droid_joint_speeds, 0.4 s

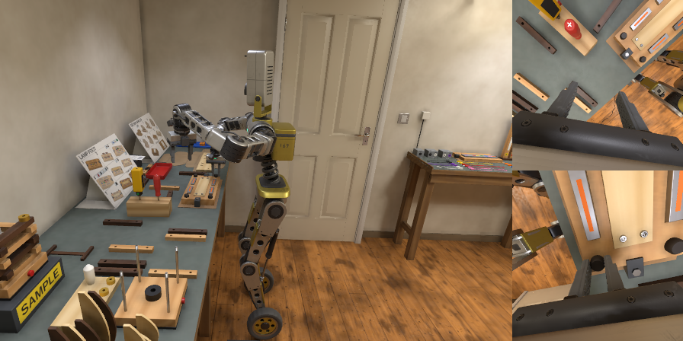R joints 66 53 -90 137 -114 87 -2, 276 -166 57, 0 0 -100, 100 -7 0, 22. L joints 105 63 -82 107 106 -100 -15, 411 268 299, 7 -13 -99, -89 -46 0, 64. Torso joints 464. Base. Camera 228 1566 742, -10 -93 -35, -99 9 5

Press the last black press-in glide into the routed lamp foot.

[-0.09, -0.02, -0.06, -0.08, -0.12, -0.08, -0.04, 0.88, 0.00, -0.01, 0.00, -0.02, 0.00, 0.00, -0.01, 0.42, -0.001, 0.000, 0.000, 0.000]
